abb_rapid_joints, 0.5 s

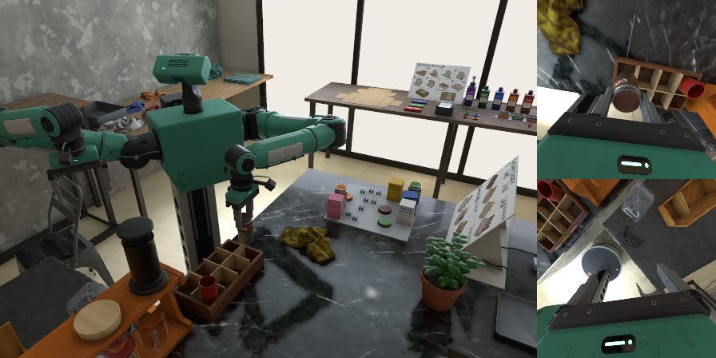R joints 6 114 21 117 -56 102 -146, 384 -429 355, 0 0 -100, 0 -100 0, 110. L joints 101 16 -89 99 -79 92 -66, 516 -25 193, -1 0 -100, 50 -87 0, 49. Torso joints 668. Base. Camera 1383 -400 863, -77 41 -49, 49 87 -3
T_ROB_R: MoveAbsJ [6.1,114.0,21.3,116.6,-55.5,101.7,-146.5], vmax, fine, tool0;
T_ROB_R: g_MoveTo 110.0;
T_ROB_L: MoveAbsJ [100.9,16.2,-88.6,99.4,-78.6,92.4,-66.5], vmax, fine, tool0;
T_ROB_L: g_MoveTo 49.1;
Set_torso [668.4];
Set_base [0.0,0.0,0.0];

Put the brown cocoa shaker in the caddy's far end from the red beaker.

T_ROB_L: MoveAbsJ [99.0,16.4,-90.0,100.3,-80.8,90.7,-66.1], vmax, fine, tool0;
T_ROB_L: g_MoveTo 43.2;
Set_base [0.0,-0.1,0.0];
